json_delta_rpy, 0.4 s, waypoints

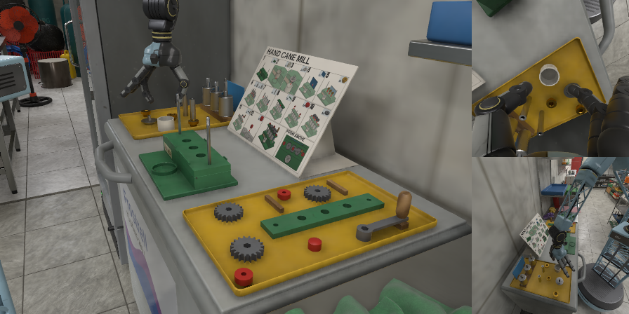R 608 -214 974, -2 4 -100, -14 99 4, 68, tips 0 -47 176, 30 123 159, 0 44 178, -30 123 158. Base. Camera -493 -784 1286, 88 26 -39, 29 -96 0

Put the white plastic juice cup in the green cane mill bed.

{"arm": {"position": {"x": -0.5, "y": -0.4, "z": -65.7}, "rotation": {"roll": -0.2, "pitch": -0.3, "yaw": 0.1}, "thumb": {"thumb_x": 0.0, "thumb_y": 0.4, "thumb_z": 0.0}, "index": {"index_x": 0.0, "index_y": 2.7, "index_z": -2.6}, "middle": {"middle_x": 0.0, "middle_y": -0.3, "middle_z": 0.3}, "ring": {"ring_x": 0.0, "ring_y": 2.7, "ring_z": -2.6}}}
